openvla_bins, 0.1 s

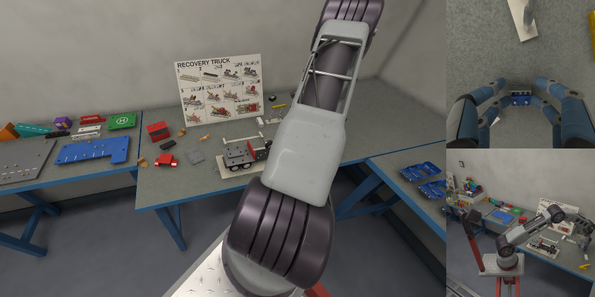R 396 -157 914, 0 68 74, 7 -73 68, 47, tips 18 -31 146, 18 32 146, -18 24 148, -18 -25 148. Base. Camera 1400, 0 -68 -73

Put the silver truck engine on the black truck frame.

128 128 128 128 128 128 94 128 128 128 128 128 128 128 125 126 128 129 128 128 128 128
